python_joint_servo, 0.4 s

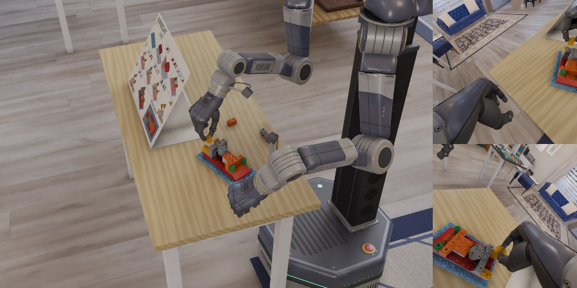R joints -54 14 35 100 -8 -74 -2, 471 -52 95, 1 0 -100, 95 33 1, 4, tips 15 32 124, 16 57 125, 7 45 63, -10 42 56, -22 42 51. L joints 56 31 -41 85 49 -89 -24, 479 270 112, -22 -19 -96, -92 37 13, 11, tips 15 -28 124, 15 -65 125, 6 -43 74, -10 -40 66, -22 -40 59. Torso joints 569. Base. Camera 861 1092 1111, -26 -71 -66, -93 36 -2
right.servo_j([-0.942, 0.242, 0.605, 1.745, -0.147, -1.295, -0.042])
right.gripper.move(0.004)
right.move_thumb(0.015, 0.032, 0.124)
right.move_index(0.016, 0.057, 0.125)
right.move_middle(0.007, 0.045, 0.063)
right.move_ring(-0.010, 0.042, 0.056)
right.move_little(-0.022, 0.042, 0.051)
left.servo_j([0.976, 0.533, -0.718, 1.477, 0.847, -1.548, -0.427])
left.gripper.move(0.011)
left.move_thumb(0.015, -0.028, 0.124)
left.move_index(0.015, -0.065, 0.125)
left.move_middle(0.006, -0.043, 0.074)
left.move_ring(-0.010, -0.040, 0.066)
left.move_little(-0.022, -0.040, 0.059)
torso.move(0.569)
base.move(0.000, 0.000, 0.000)

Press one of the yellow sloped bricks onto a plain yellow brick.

right.servo_j([-0.956, 0.246, 0.601, 1.725, -0.192, -1.280, 0.030])
right.gripper.move(0.000)
right.move_thumb(0.017, 0.049, 0.118)
right.move_index(0.019, 0.041, 0.119)
right.move_little(-0.021, 0.042, 0.051)
left.gripper.move(0.012)
left.move_index(0.015, -0.064, 0.125)
